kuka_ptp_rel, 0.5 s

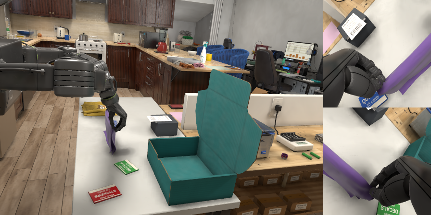R joints 98 32 -107 112 69 -69 80, 479 -51 898, -25 0 -97, 96 11 -25, 0, tips 14 39 102, 17 49 105, 3 47 104, -11 44 102, -23 46 92. L joints 84 54 -91 119 65 -74 63, 475 171 897, -25 -1 -97, -96 10 24, 0, tips 13 -42 100, 19 -46 105, 3 -48 105, -11 -43 102, -24 -45 92. Torso joints 672. Base. Camera 378 -974 1302, 29 90 -31, 96 -28 9

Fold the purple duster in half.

R: PTP_REL {A1 -3.55, A2 -3.30, A3 -0.30, A4 -11.05, A5 2.93, A6 3.29, A7 -7.59}
L: PTP_REL {A1 1.52, A2 -4.70, A3 -5.27, A4 -10.51, A5 3.01, A6 5.23, A7 -4.58}
SET_torso({t1 -3.3})
